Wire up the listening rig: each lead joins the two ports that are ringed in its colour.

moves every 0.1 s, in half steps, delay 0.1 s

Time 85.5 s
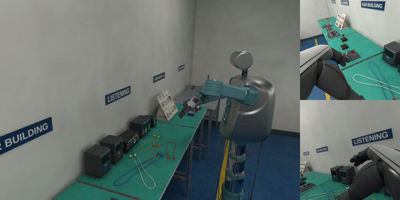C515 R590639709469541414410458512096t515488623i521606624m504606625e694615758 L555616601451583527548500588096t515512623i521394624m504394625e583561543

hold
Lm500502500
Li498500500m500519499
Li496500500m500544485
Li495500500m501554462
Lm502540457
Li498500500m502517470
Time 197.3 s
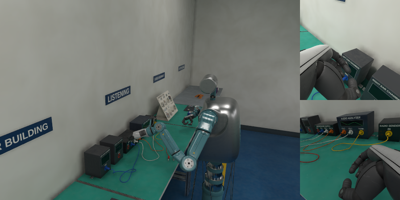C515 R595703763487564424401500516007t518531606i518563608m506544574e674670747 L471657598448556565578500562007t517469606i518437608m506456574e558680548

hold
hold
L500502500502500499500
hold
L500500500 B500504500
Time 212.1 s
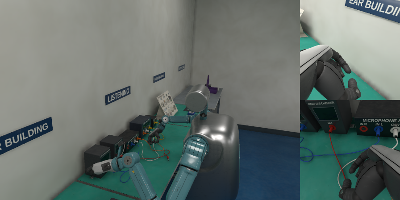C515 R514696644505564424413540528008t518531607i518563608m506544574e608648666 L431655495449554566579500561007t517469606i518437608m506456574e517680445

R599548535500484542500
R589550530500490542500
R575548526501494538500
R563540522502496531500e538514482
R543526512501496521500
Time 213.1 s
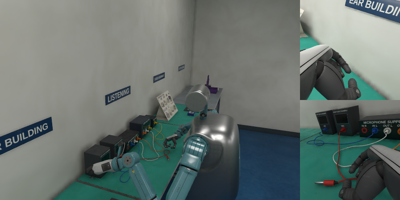C515 R540710654488564424401500516008t518531607i518563608m506544574e625644663 L430655495449555566579500561007t517469606i518437608m506456574e517680445

R492512477515490499500e499508498
R486518467521484499500
R484520461525482498500
R483522459527480497500
R483522459527480499500
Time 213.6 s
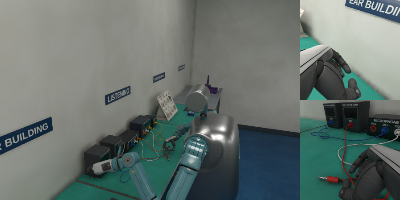C515 R538715647497576435400499504008t518531607i518563608m506544574e623645663 L431655495449555566579500561007t517469606i518437608m506456574e517680445

R487522464521484499500
R492524471515490499500
R497524480
R500524487
R501520496
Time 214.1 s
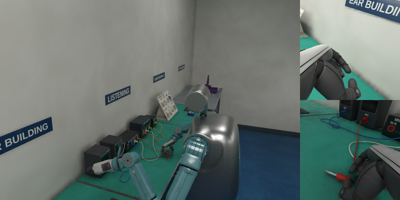C515 R536721640504584446400500494008t518531607i518563608m506544574e621649663 L431655495449555566579500561007t517469606i518437608m506456574e517680445

R502514499t500503500i500497500
R500508500t500505500i500495500
R500506500i500495500
R502504499i501495500
Rt500500499i501498499
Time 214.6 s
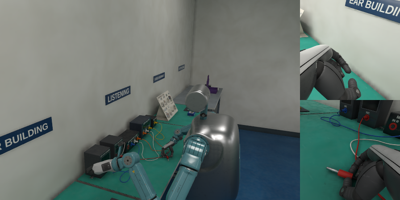C515 R536723640503584446400500494003t518534607i518560608m506544574e620650662 L431655495449555566579500561007t517469606i518437608m506456574e517680445

Rt500505496i501493496m500500498
Rt501510495i502489494m500500497
Rt501511495i502488494m500500497
Rt501511495m500500497
Rm500500497
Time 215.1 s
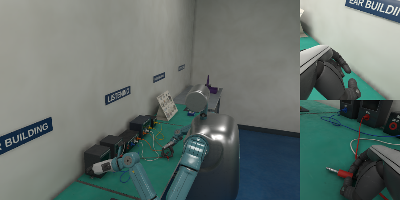C515 R536724640503584446400500494001t518535606i519558607m506544571e621650662 L431655495449555566579500561007t517469606i518437608m506456574e517680445

Rm500500497
R502498499m500500497
R502492499
R496480501499504498500t501509495i502490495m500500497
R489468504499512496500t500506497i501493497m500500497
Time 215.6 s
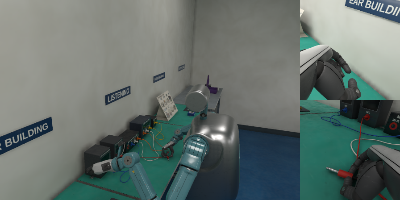C515 R536722640503584446400500494001t518535606i518558607m507544567e621648663 L431655495449555566579500561007t517469606i518437608m506456574e517680445

R475466507499526492500t500504498i501494498m500500497
R461474510497540484500t500505498m500501498
R452480513495550480500i501493497
R450484514495554480500t501508497i501492496
R447486512496556482500t501510496i502491495
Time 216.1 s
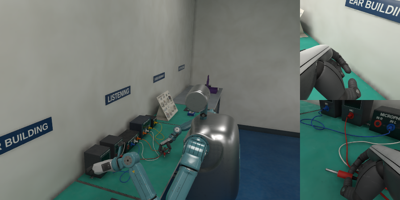C515 R527716642496583444404513525002t517534606i518557608m507545563e617643666 L431655495449555566579500561007t517469606i518437608m506456574e517680445

R445488513497560484500t501511495i502490495
R443490514498562488500t501512494i502489494
R441492514500564494500t502513493i502488493
R441494514501566497500
R441496514502566499500
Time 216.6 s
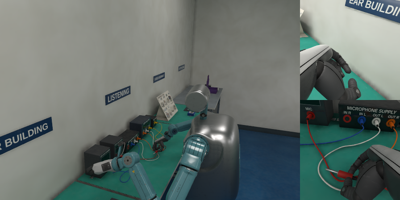C515 R512713645476583449432523569001t517535606i518557608m507545563e611657662 L431655495449555566579500561007t517469606i518437608m506456574e517680445

R443496514502566499500
R443496512502566499500
R442498510506564498500
R441502508512562498500
R443504505518560498500
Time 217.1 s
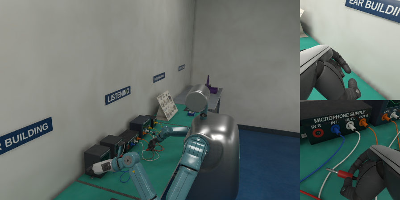C515 R496712649453584473481521596001t518535606i518557608m507545563e593676650 L431655495449555566579500561007t517469606i518437608m506456574e517680445

R443506505522560496500
R443506505521558495500e384522435
R441506506520552495500e388504440
R443506507518542496500
R455506510512524498500
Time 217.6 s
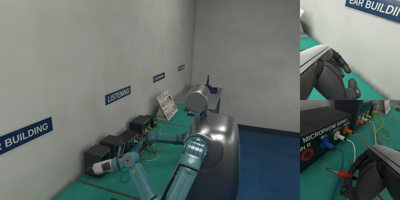C515 R481713653452587512531504595001t518535606i518557608m507545563e565681634 L430655495449555566579500561007t517469606i518437608m506456574e517680445

R469506509504510501500
Rt501510495i502490495
R496502501500500500500t501506497i501493497m500500499
Ri501494497
hold
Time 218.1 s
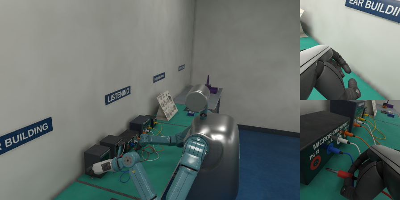C515 R475714655453586519538500592002t517535606i519557608m507545563e560680632 L431655495449555566579500561007t517469606i518437608m506456574e517680445

hold
R497500503501502502500
R489500506502506506500
R481500507503506509500
R477500508505506509500
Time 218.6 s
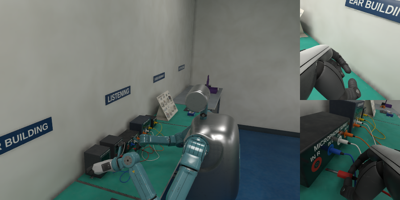C515 R473714656451584522541500591002t518534606i518558608m507545562e558680631 L431655495449555566579500561007t517469606i518437608m506456574e517680445

R478500510
R480500509
R484500508
R487500505
R492500503
